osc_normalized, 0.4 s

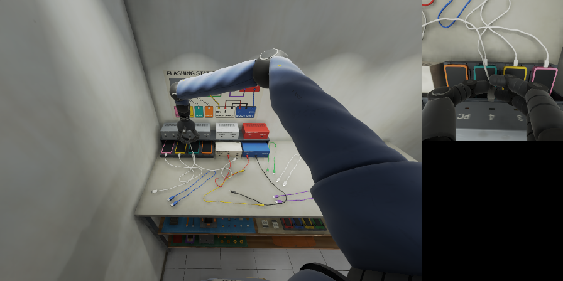R 879 25 137, 1 -1 -100, 20 98 -1, 2, tips 0 -16 160, 15 3 159, -15 14 161. Base. Camera 144 -16 758, 75 -11 -65, -15 -99 0

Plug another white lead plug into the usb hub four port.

[0.013, 0.000, -0.003, -0.001, 0.001, 0.004, 1.00, 0.000, -0.028, 0.019, 0.000, 0.018, 0.015, 0.000, 0.016, 0.009, 0.000, 0.000, 0.000]
